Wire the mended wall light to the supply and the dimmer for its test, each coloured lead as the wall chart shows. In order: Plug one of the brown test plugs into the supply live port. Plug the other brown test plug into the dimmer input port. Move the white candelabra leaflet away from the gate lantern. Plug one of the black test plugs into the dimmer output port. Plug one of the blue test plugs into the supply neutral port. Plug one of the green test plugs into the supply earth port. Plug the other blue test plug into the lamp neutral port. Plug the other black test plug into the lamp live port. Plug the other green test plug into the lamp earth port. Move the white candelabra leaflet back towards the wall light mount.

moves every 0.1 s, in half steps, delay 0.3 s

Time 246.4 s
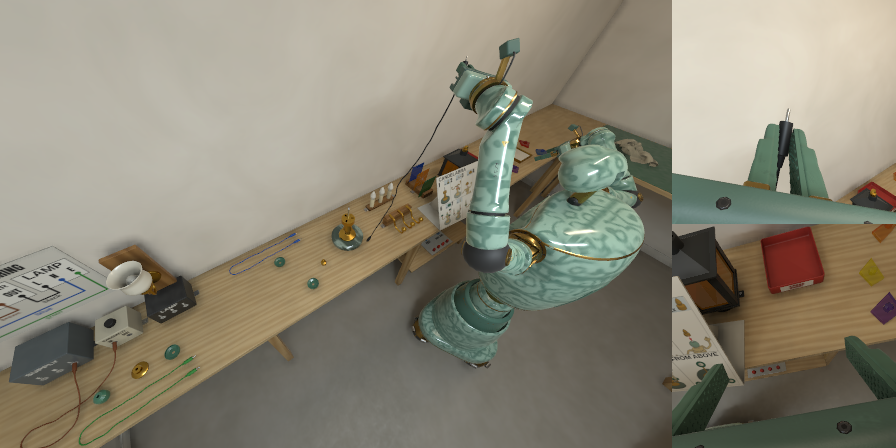C551 R766689515466578553584500554110e810687431 L575557421497498600597524503012e580615321

hold
hold
hold
hold
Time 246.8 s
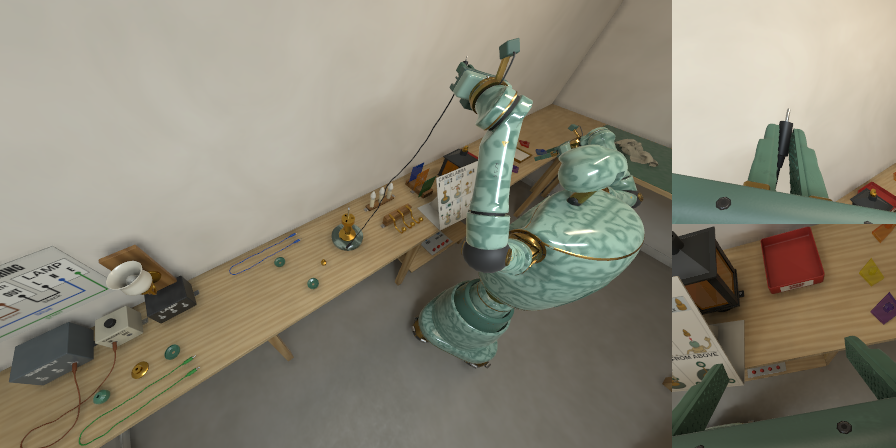C551 R766689515466578553584500554110e810687431 L575557421497498600597524503012e580615321

hold
hold
hold
hold
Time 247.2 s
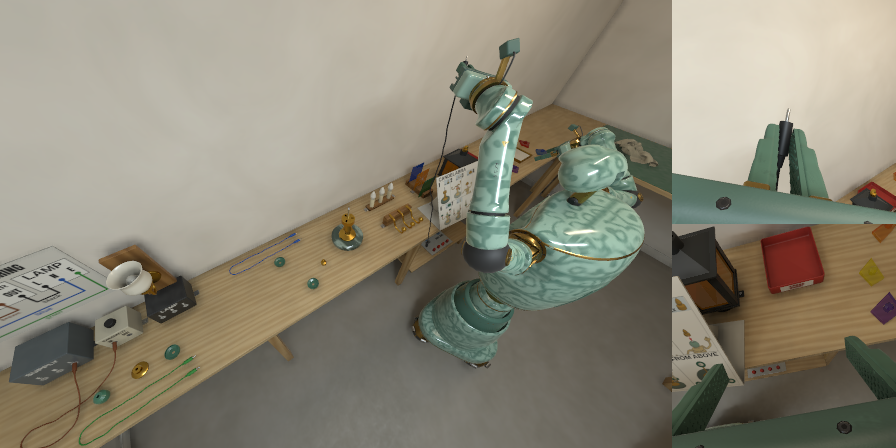C551 R766689515466578553584500554110e810687431 L575557421497498600597524503012e580615321

hold
hold
hold
hold
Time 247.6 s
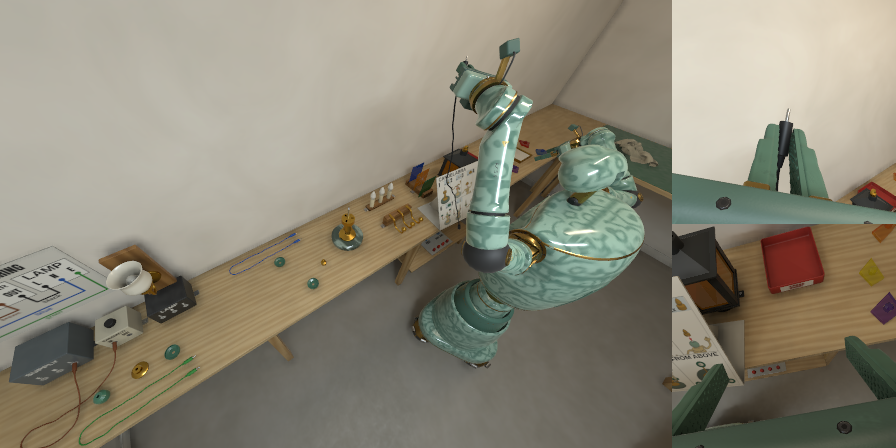C551 R766689515466578553584500554110e810687431 L575557421497498600597524503012e580615321

hold
hold
hold
hold
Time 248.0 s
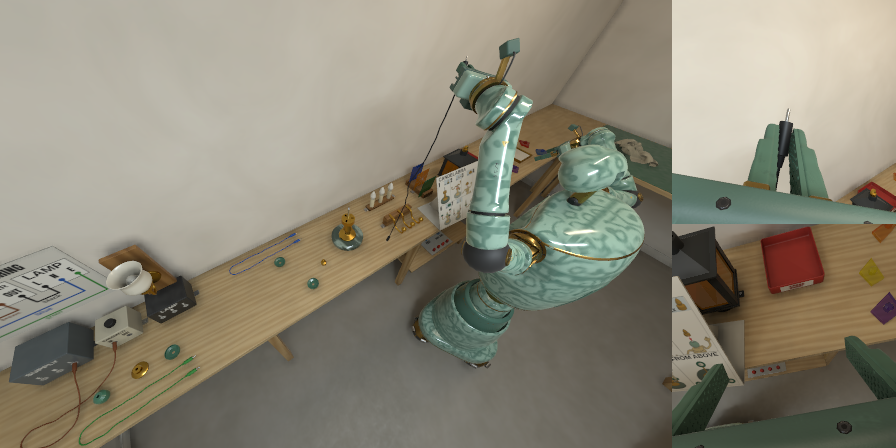C551 R766689515466578553584500554110e810687431 L575557421497498600597524503012e580615321

hold
hold
hold
hold
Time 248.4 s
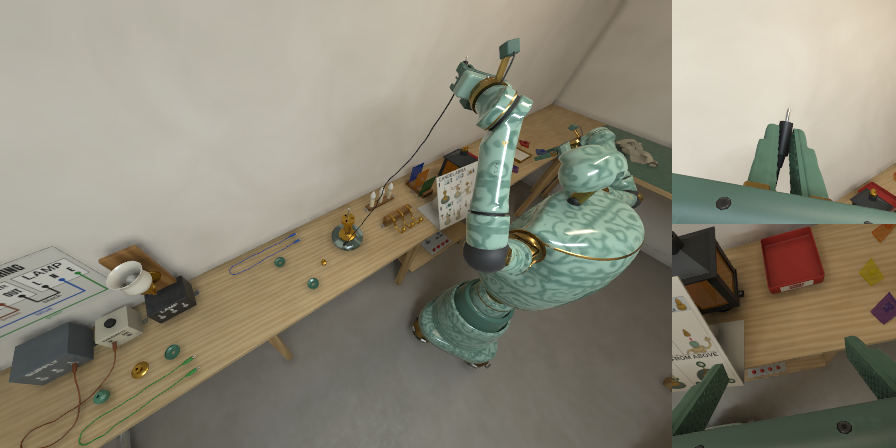C551 R766689515466578553584500554110e810687431 L575557421497498600597524503012e580615321

hold
hold
hold
hold
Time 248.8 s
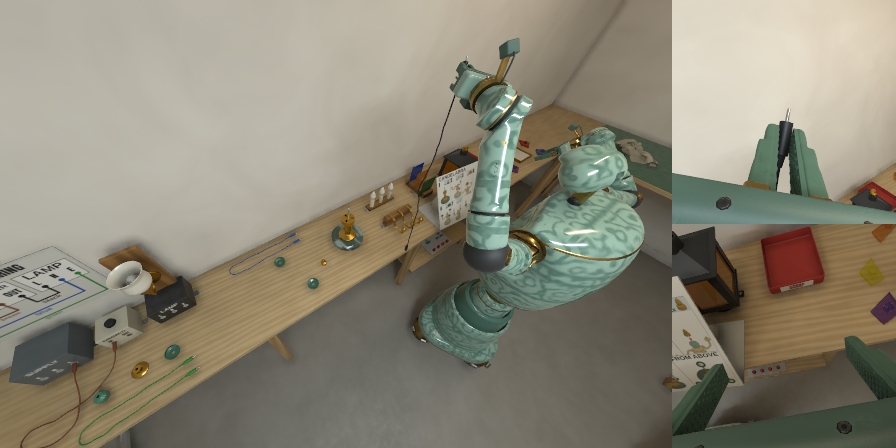C551 R766689515466578553584500554110e810687431 L575557421497498600597524503012e580615321

hold
hold
hold
hold
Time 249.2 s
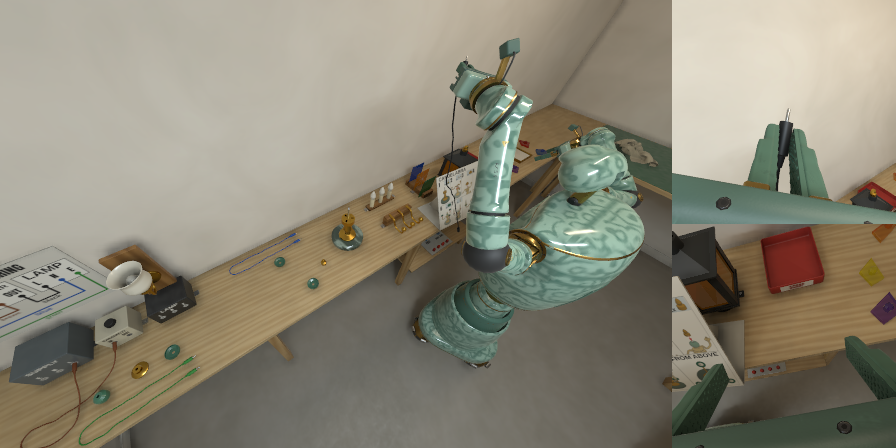C551 R766689515466578553584500554110e810687431 L575557421497498600597524503012e580615321

hold
hold
hold
hold
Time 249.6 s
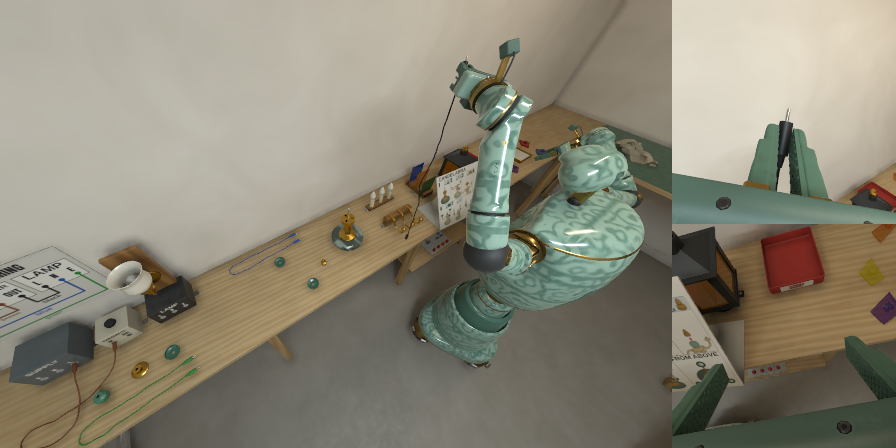C551 R766689515466578553584500554110e810687431 L575557421497498600597524503012e580615321

hold
hold
hold
hold
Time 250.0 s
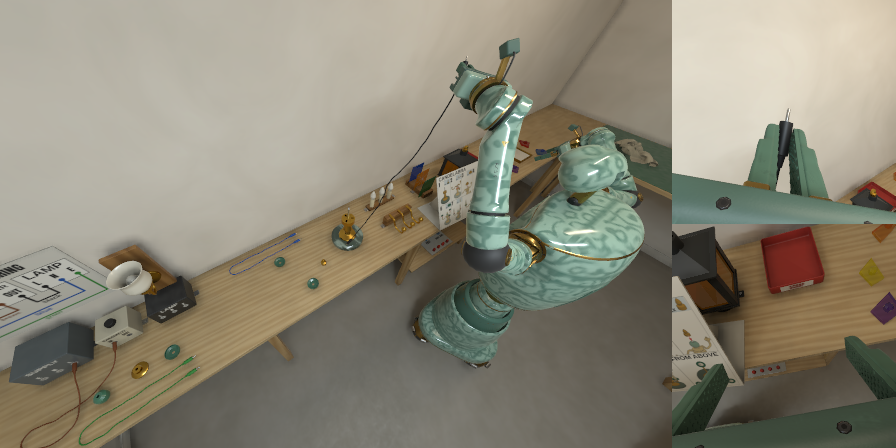C551 R766689515466578553584500554110e810687431 L575557421497498600597524503012e580615321

hold
B500501500
B500504499
B500508498
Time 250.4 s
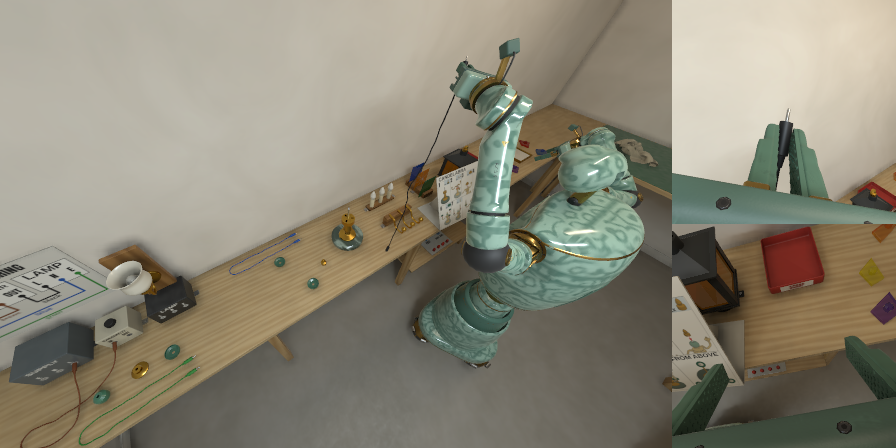C551 R766689515466578553584500554110e810687431 L575557421497498600597524503012e580615321

B499512497
B499516496
B499520495
B499523495
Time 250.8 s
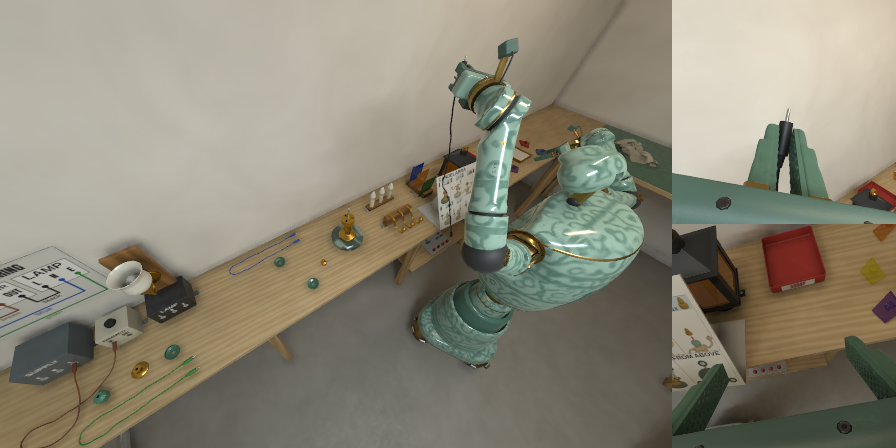C551 R765690514466578553584500554110e809687430 L574557421497498600597524503012e579615321

B499526494
B499530493
B499534492
B499536491
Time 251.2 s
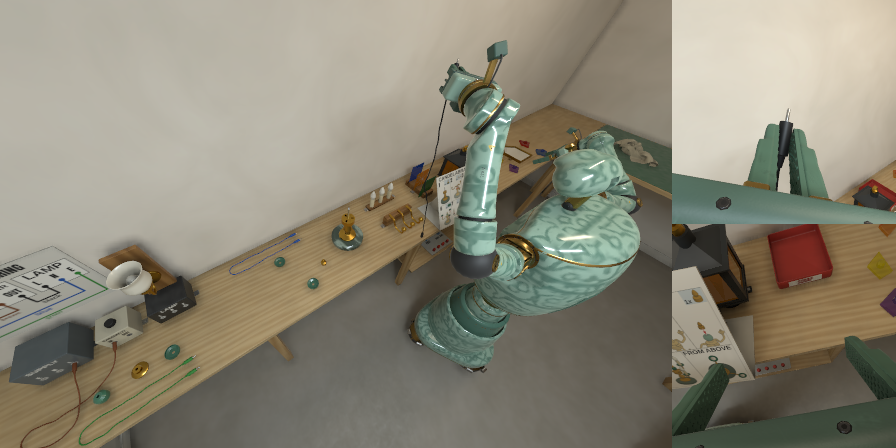C551 R760689507467578553585500553110e803687424 L567557417499498600597524502012e572615318

B499539490
B499542490
B499545489
B498547489
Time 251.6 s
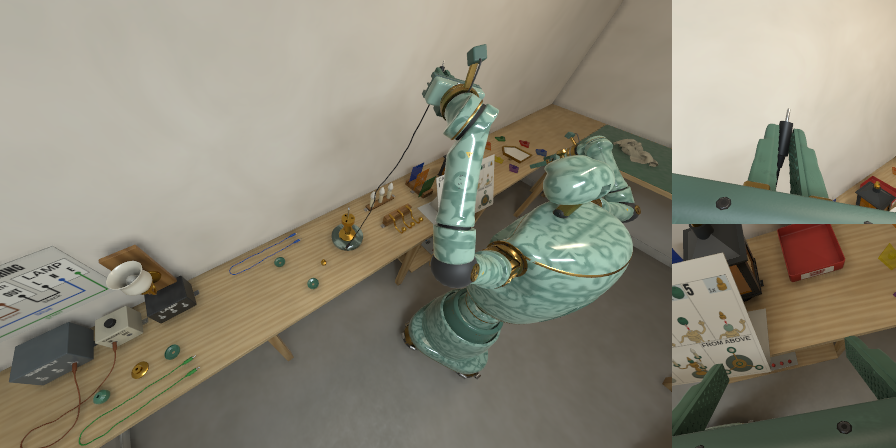C551 R751689498468578554586500551110e793687414 L556557412501498600597524499012e560615313

B498550488
B498552487
B499554487
B499556487
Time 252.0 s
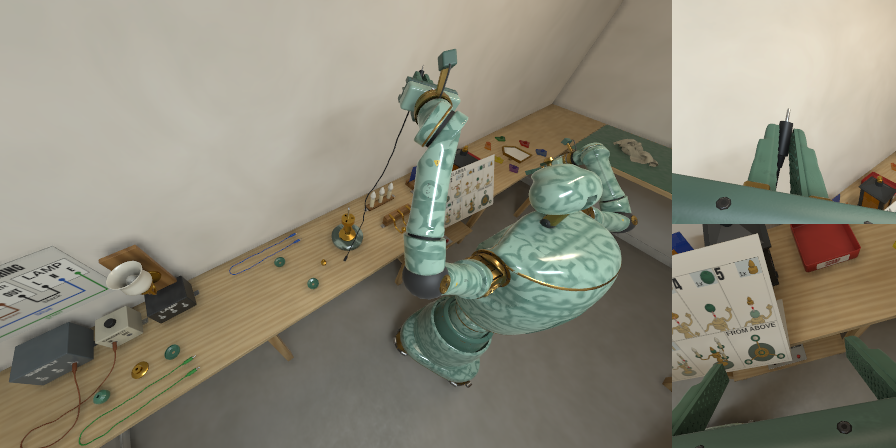C551 R740689485470578555588500548110e780687400 L542557406504498600597524496012e543615307

L498500499 B498557486
B498559486
B498559486
B498561485
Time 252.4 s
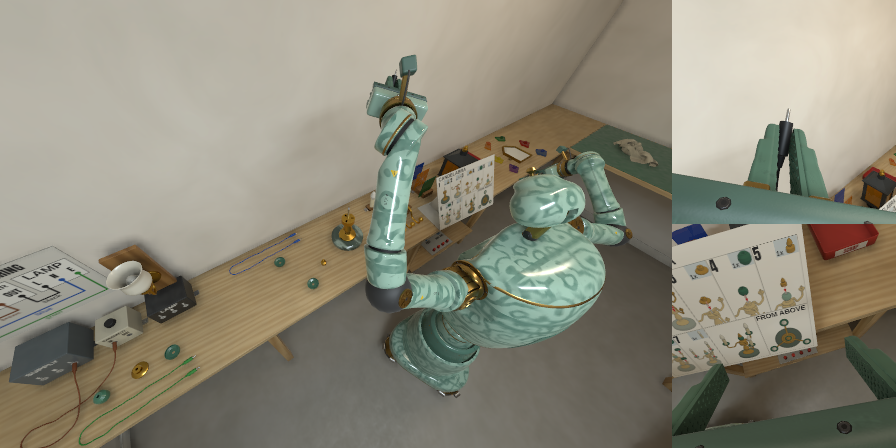C551 R725690471472578556589500545110e762687385 L525557399508498600597524492012e522615300

B498561485
B499561485
B499562485
B498562485
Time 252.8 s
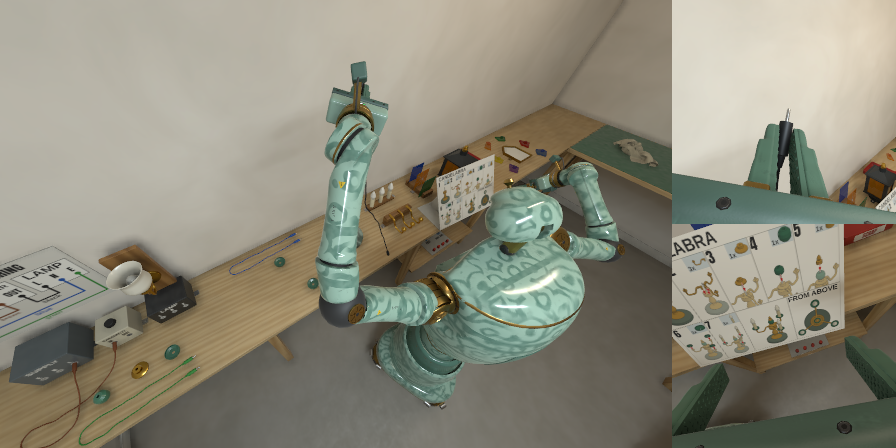C551 R709689455474578557591500541110e742687367 L506557392513498599596524488012e499615293

B498563485
B498562485
B498560486
B498559486
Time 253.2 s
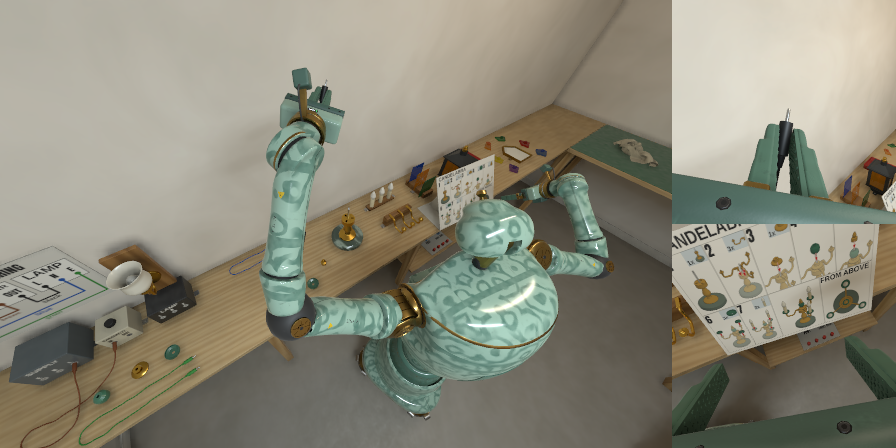C551 R692690440477578558593500537110e721687351 L486557386517498599596524484012e475615287

B499558486
B499557486
B498556487
B498554487
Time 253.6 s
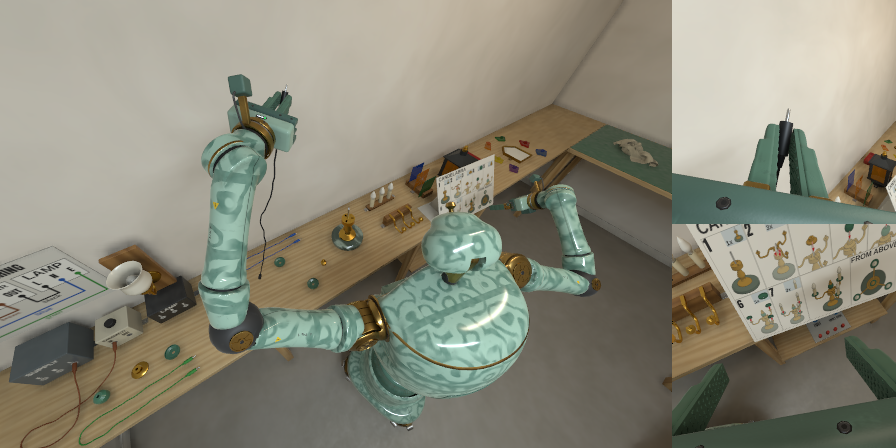C551 R674690426479578559594500533110e699687336 L466557380521498598595524480012e450615282

B498551488
B499550488
B499548488
B499545489
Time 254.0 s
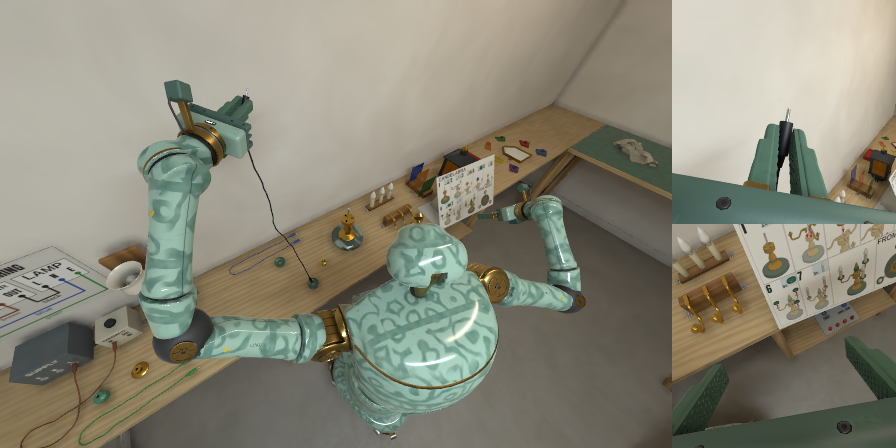C551 R656689413482578560596500529110e679687322 L447557376525498597594524476012e428615279

B498542490
B498539491
B499537491
B499534492
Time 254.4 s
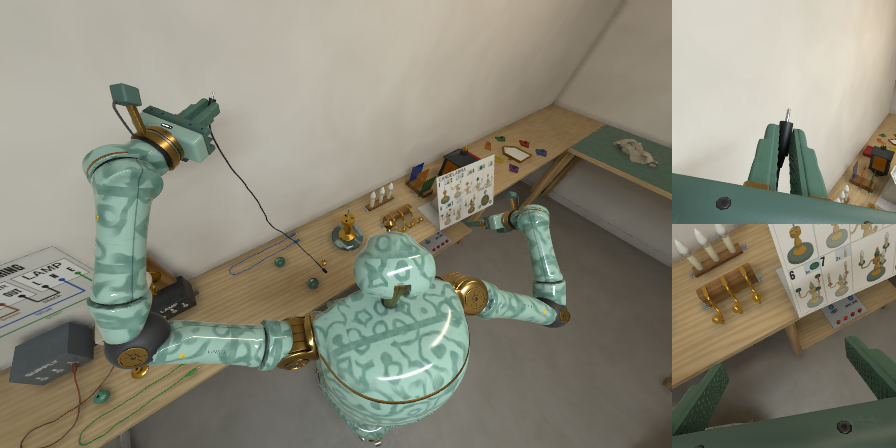C551 R642689404484578561597500526110e660687311 L431558373528498596593524473012e408615277

B499530493
B499527494
B499523494
B499519495
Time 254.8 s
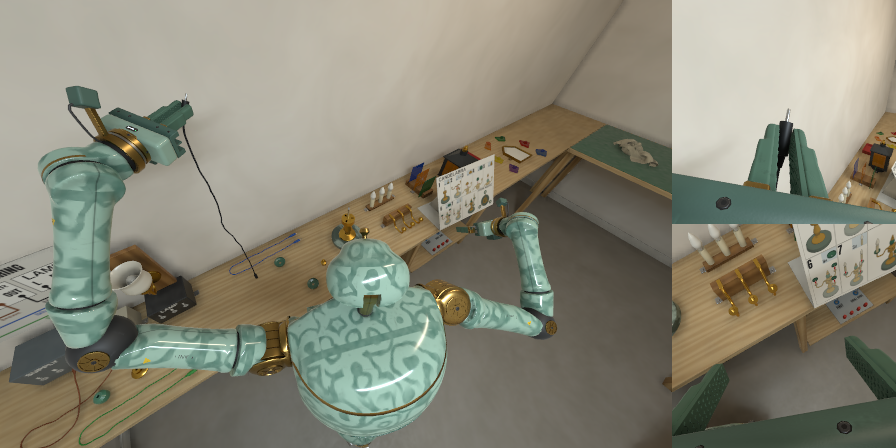C551 R630689396485578561597500524110e646687304 L419558371530498595593524471012e393615275

B500517496
B500513497
B500509498
B499505499
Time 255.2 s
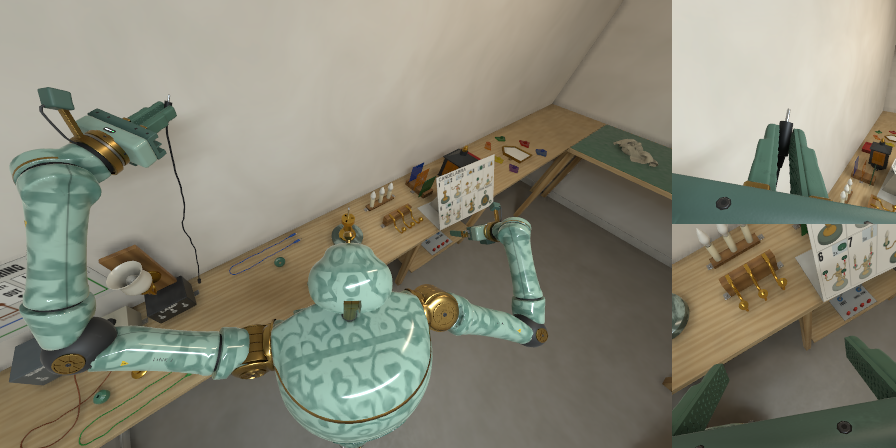C551 R623689392486578561598500522110e637687299 L412557370532498595592524469012e383615275

hold
hold
hold
hold
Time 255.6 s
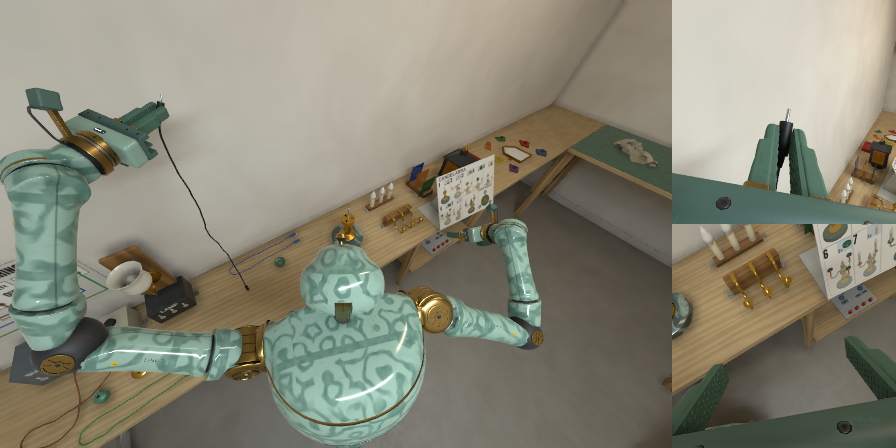C551 R621689390487578561598500522110e633687297 L409557370532498595592524469012e379615275

hold
hold
hold
hold
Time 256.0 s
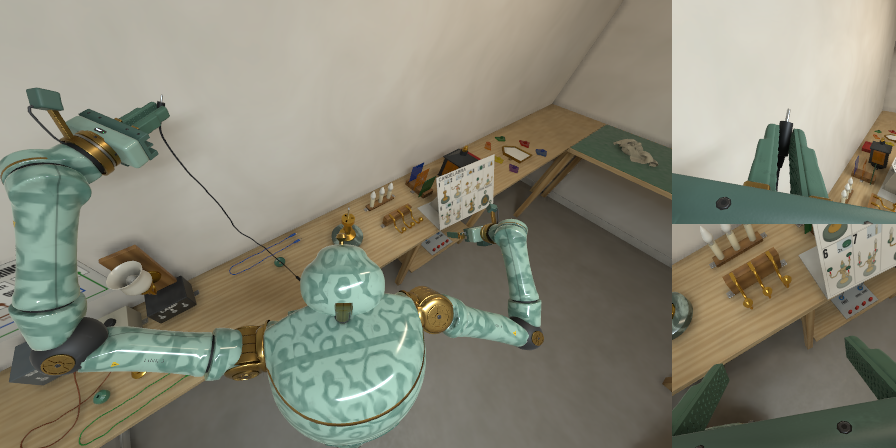C551 R621689390486578561598500522110e633687297 L409557370532498595592524469012e379615274

hold
hold
hold
hold
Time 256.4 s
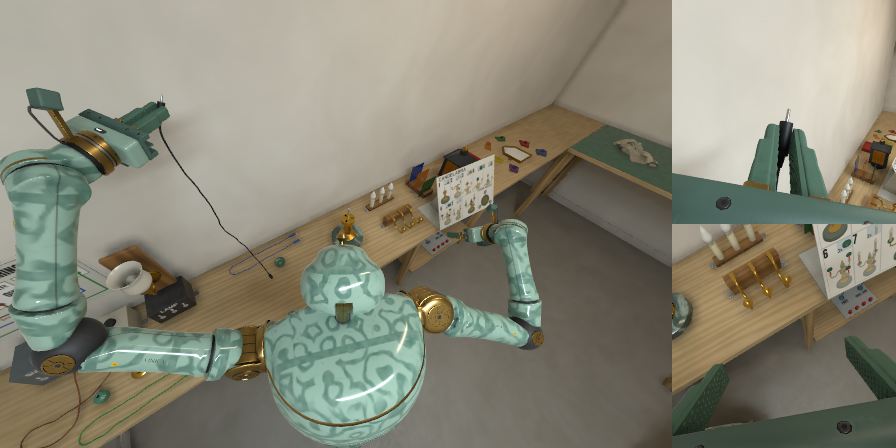C551 R621689390486578561598500522110e633687297 L409557370532498595592524469012e379615274

hold
L501504498
L499530498
L493560496498502499500
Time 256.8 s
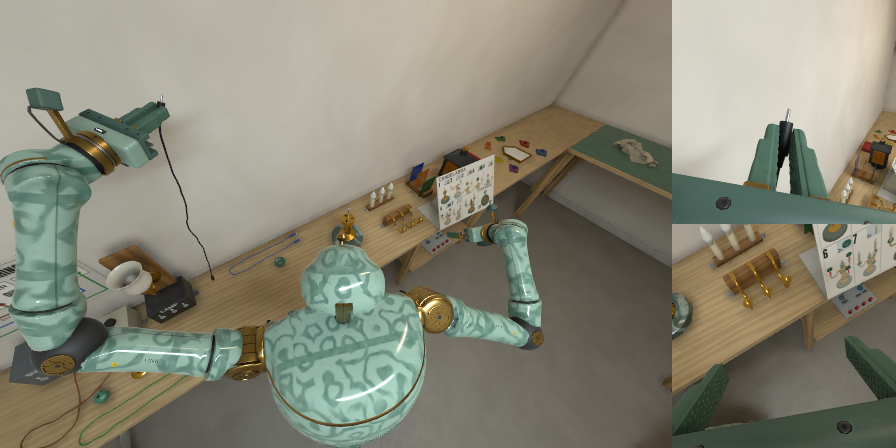C551 R621689390486578561598500522110e633687297 L409557370532498595592524469012e379615274

L484586489499506498500
L478602483499510498500
L471606477499510496500
L466604473499508496500
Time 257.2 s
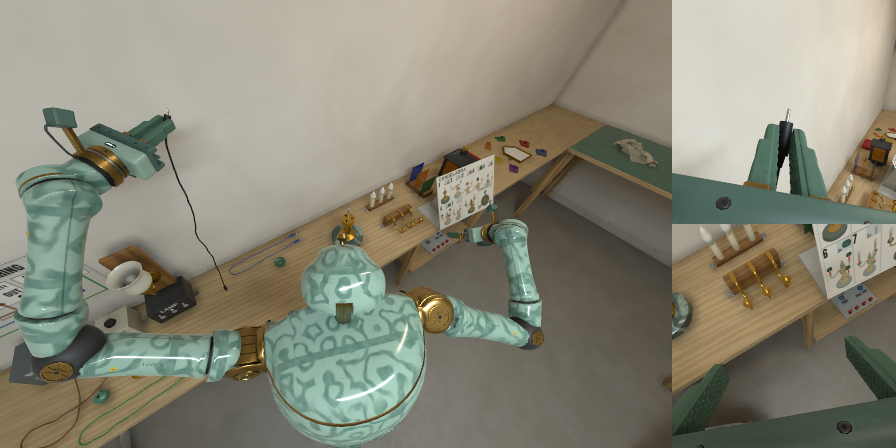C551 R621689390486578561598500522110e633687297 L408566369533499594592524468012e376619273

L462604468497506495500
L456600466495504494500
L451598462493502494500
L447594461492498493500
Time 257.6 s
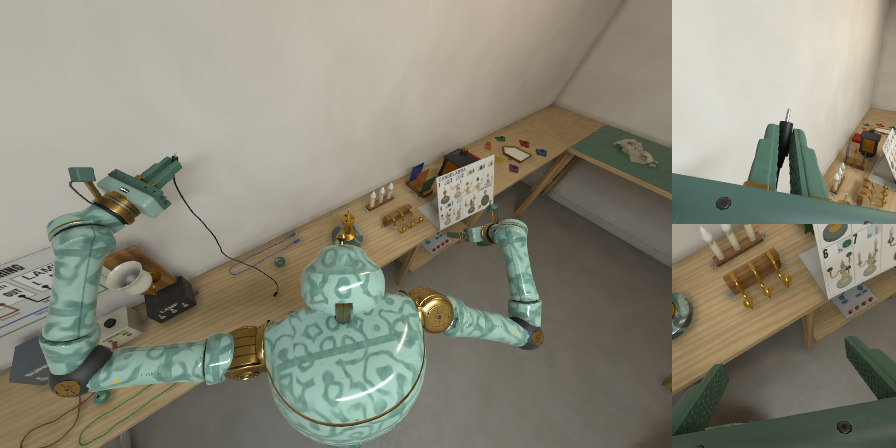C551 R621689390486578561598500522110e633687297 L402588364539497592591521463012e366641268

L443594460492496493500e509614498
L441592460489492495500e517604492
L438592457487490496500e522594488
L436590454485488495500
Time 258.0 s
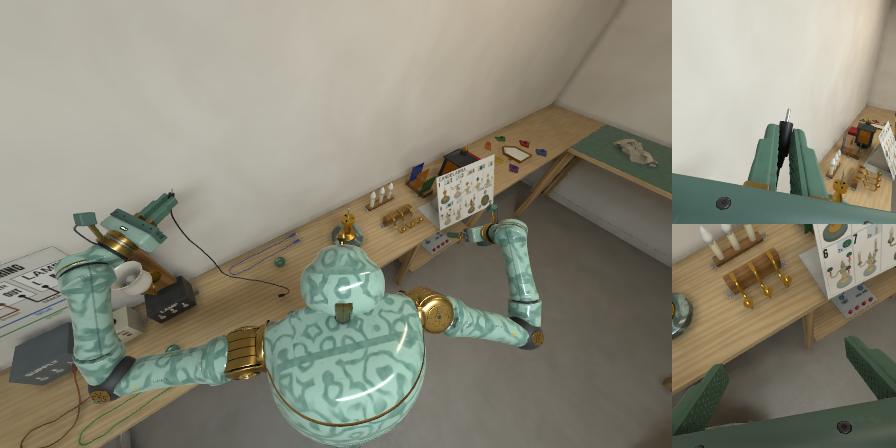C551 R621689390486578561598500522110e633687297 L392608356538498592591515462012e364668267

L434590455483486495500
L432590455480484496500
L432588455480482496500
L433588453480482496500
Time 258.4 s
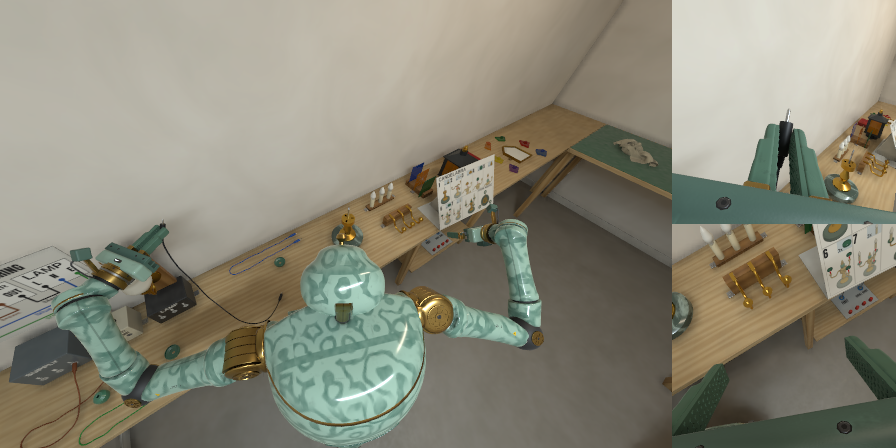C551 R621689390486578561598500522110e633687297 L380628346531504595595508468012e368689266

L431586452480480496500
L429588452478478496500
L431588452476478495500
L433588453476478495500
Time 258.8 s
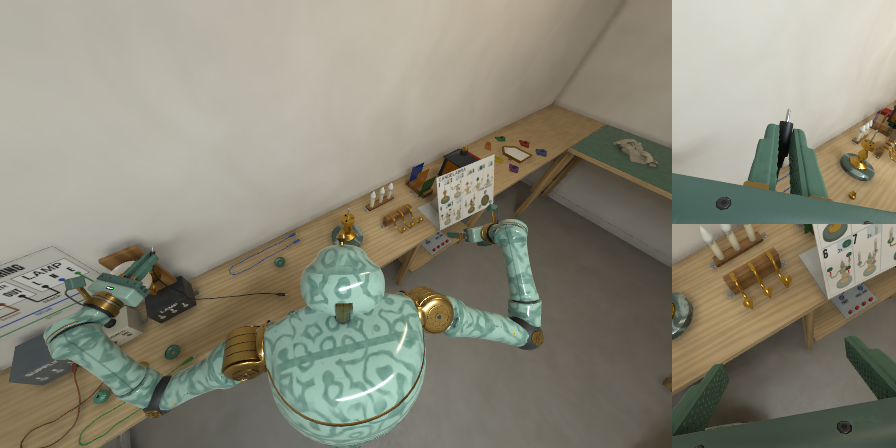C551 R621689390486578561598500522110e633687297 L366647336520516597598501480012e375702260

L432590455476478495500
L432590455476478495500
L432592455476476495500
L433594453477476493500e525518487
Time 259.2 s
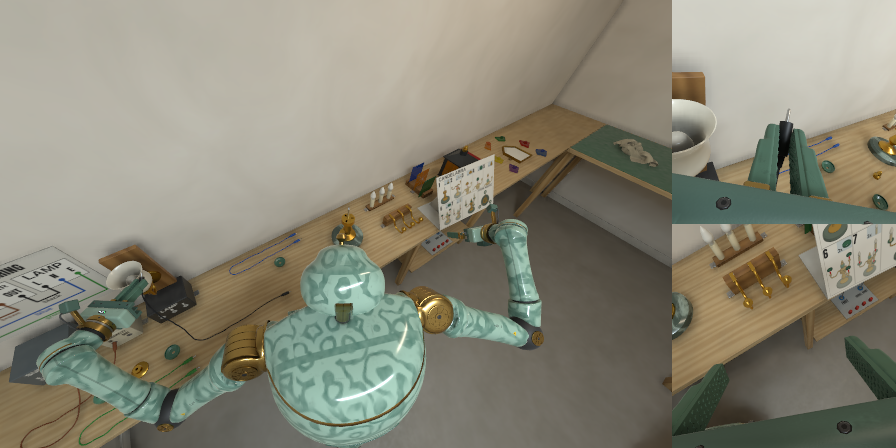C551 R621689390486578561598500522110e633687297 L352665326505530595600496496012e382708253

L434596455477476493500e521518494
L436596456476476495500e518516497
L437598458475476495500e515514500
L439598459475478493500e511514505
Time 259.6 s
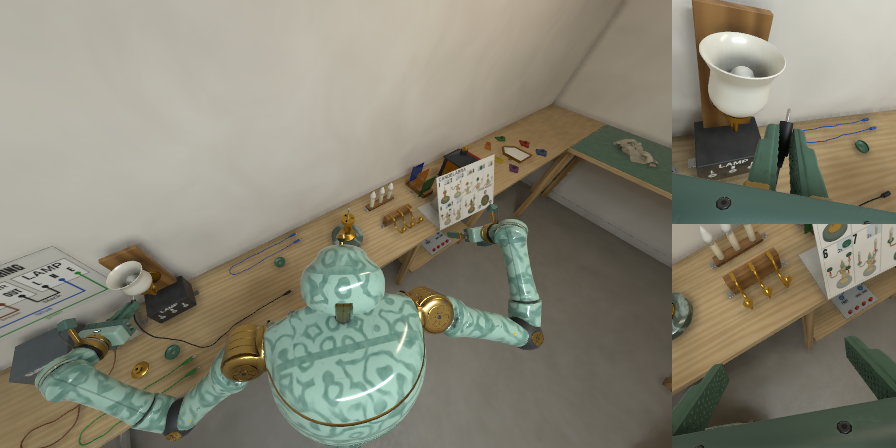C551 R621689390486578561598500522110e633687297 L338685316492545589599492513012e388712249

L440600462475478493500
L441602466476478495500
L444602471476478495500
L446604471476480495500e504518530
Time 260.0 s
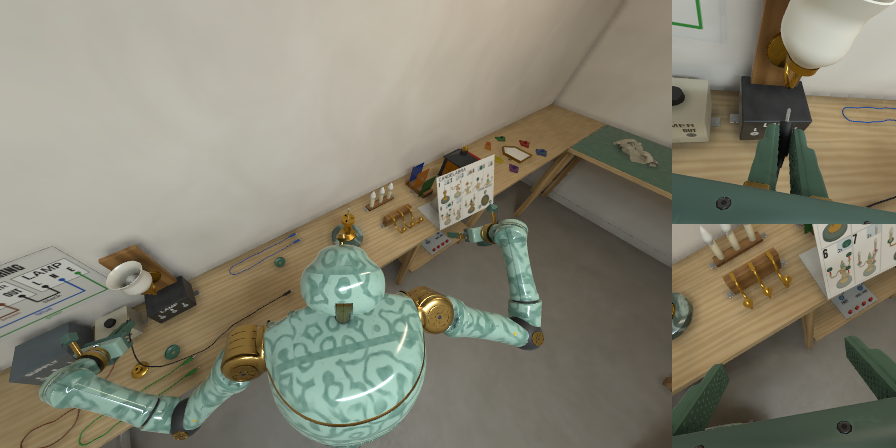C551 R621689390486578561598500522110e633687297 L325706307482560578595491529012e391715249

L449608476478482498500
L448608485478482498500
L449604495480484498500
L452596507483488501500
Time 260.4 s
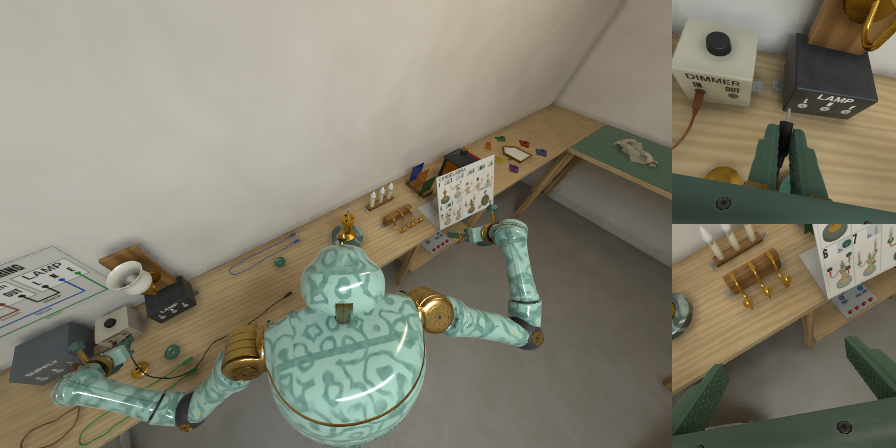C551 R621689390486578561598500522110e633687297 L314727300475573564590493544012e392718253

L459576517487492502500
L470550524493494502500
L482522520498496501500
hold
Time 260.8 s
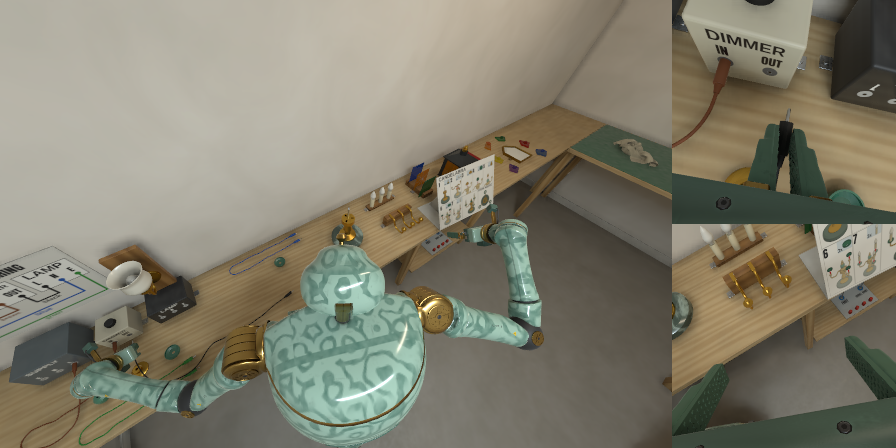C551 R621689390486578561598500522110e633687297 L304749299471581551586498552012e390720260

hold
L500498500
hold
hold
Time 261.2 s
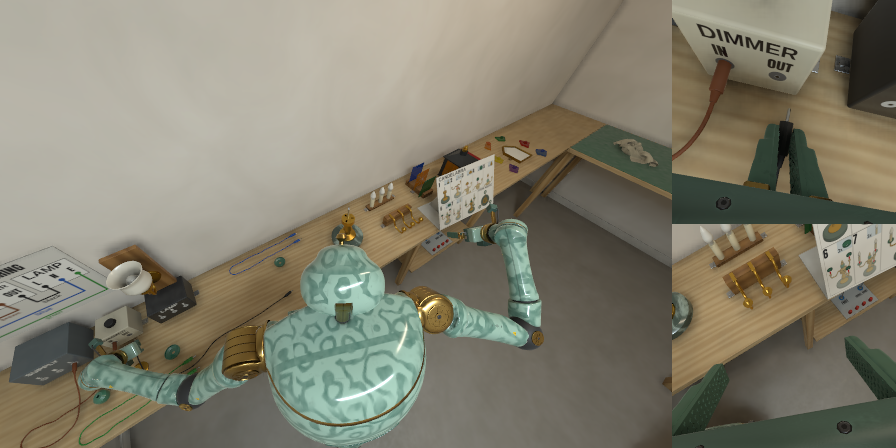C551 R621689390486578561598500522110e633687297 L301754302469582548584500554012e388719264

hold
hold
L488500505
L479500508
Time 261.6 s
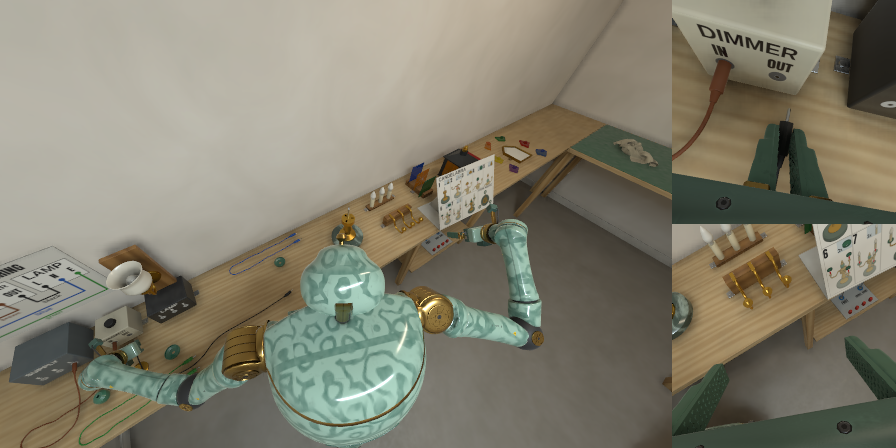C551 R621689390486578561598500522110e633687297 L301754302469582548584500554012e388719264

L474500509
L476500510
L478500510
L480500511
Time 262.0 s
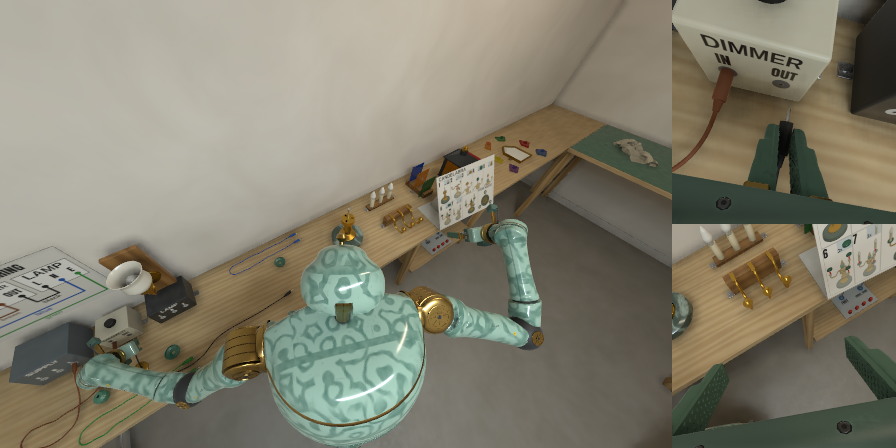C551 R621689390486578561598500522110e633687297 L298754303470582549585500553012e386717265

L486500511
L493500508500502500500
L496498507
L493498508
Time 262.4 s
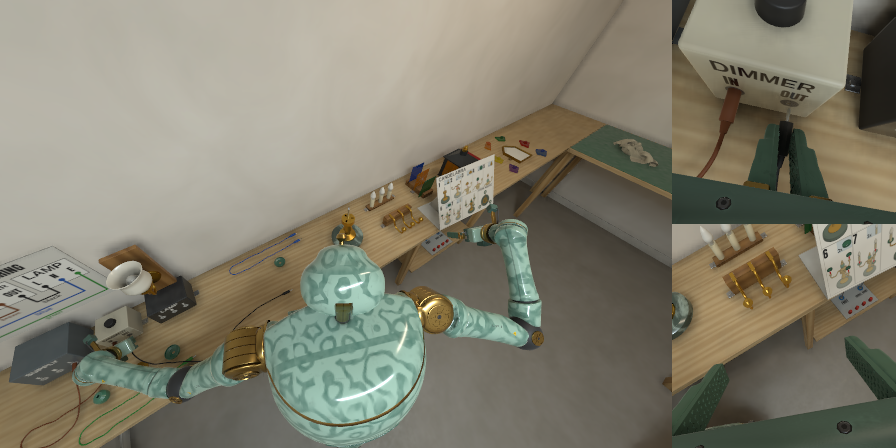C551 R621689390486578561598500522110e633687297 L294754305470582549585500553012e382714268

L493498510
L492498512501500502500
L492498514
L491498516
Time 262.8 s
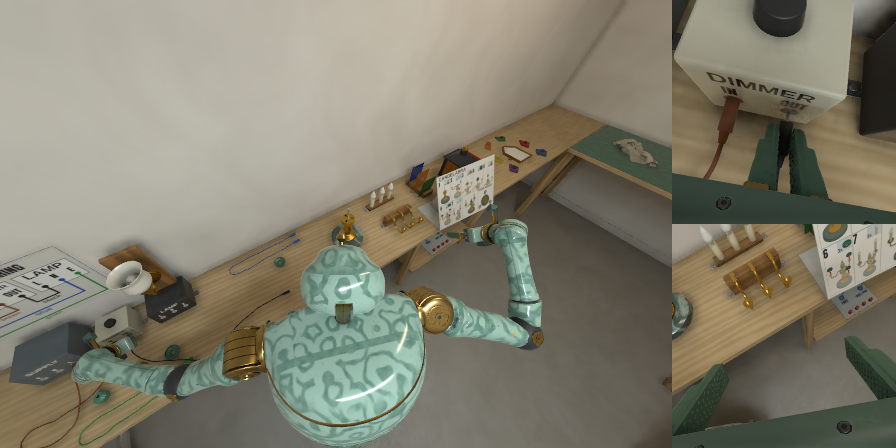C551 R621689390486578561598500522110e633687297 L293754307470582548585500553012e380712270

L489498517502498501500
L489498517500498500500
hold
hold
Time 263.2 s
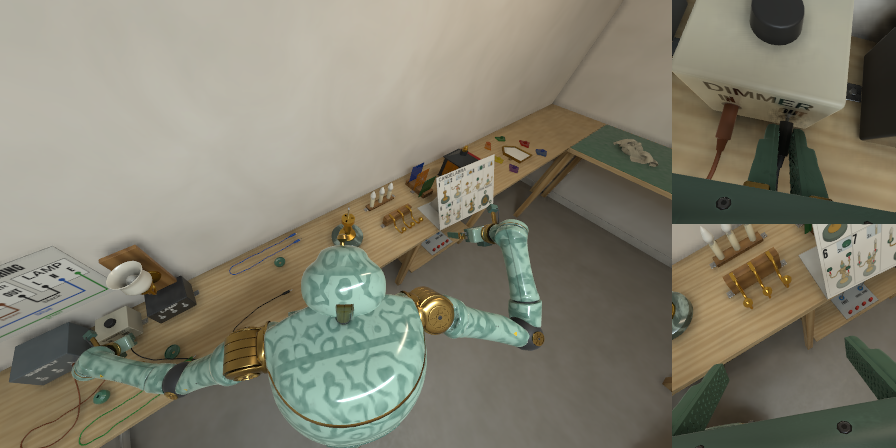C551 R621689390486578561598500522110e633687297 L292754308470583548585500553012e379711271

hold
L496498505
L498498501
L499498498
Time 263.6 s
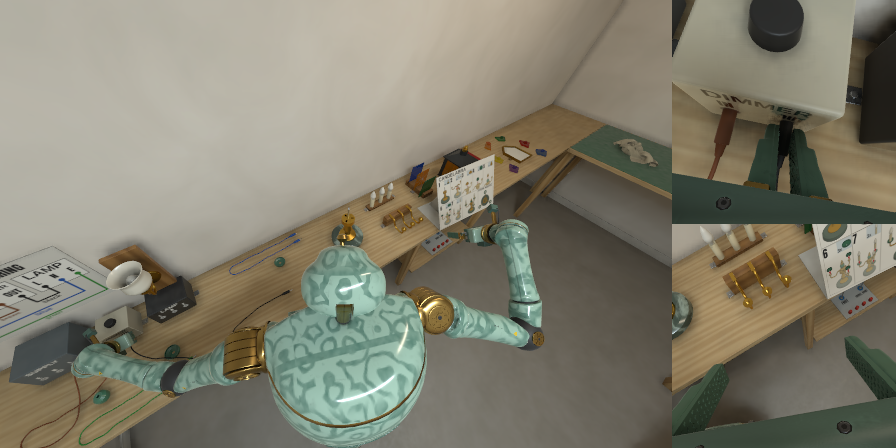C551 R621689390486578561598500522110e633687297 L291754309471584546585500553012e378710272

L501498498
hold
hold
hold
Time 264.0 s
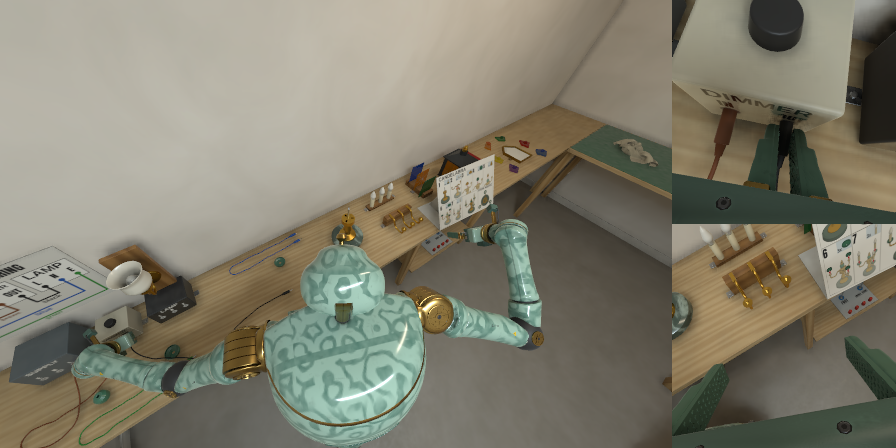C551 R621689390487578561598500521110e633687296 L291754309470583547585500553012e379710271

L501498498500500500515
hold
L501498498
hold
L503494497
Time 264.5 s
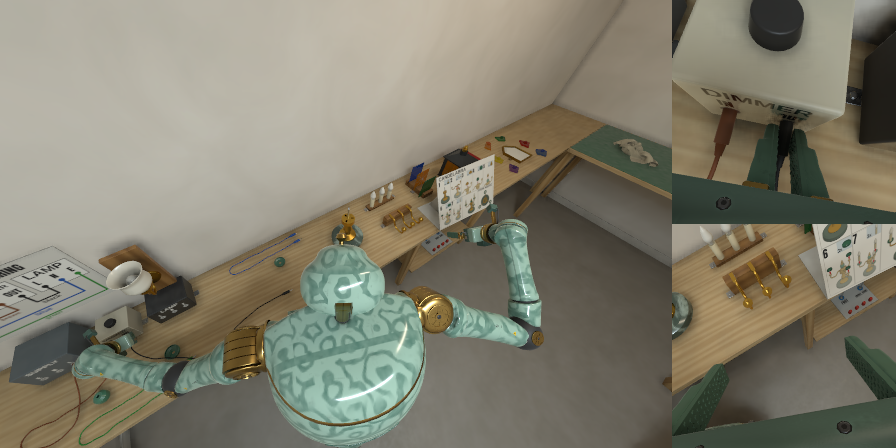C551 R621689390486578561598500521110e633687297 L291754308470583547585500553026e379711271

L505486491
L521466485502500501504e517518486
L546444480
L571436486504502501500
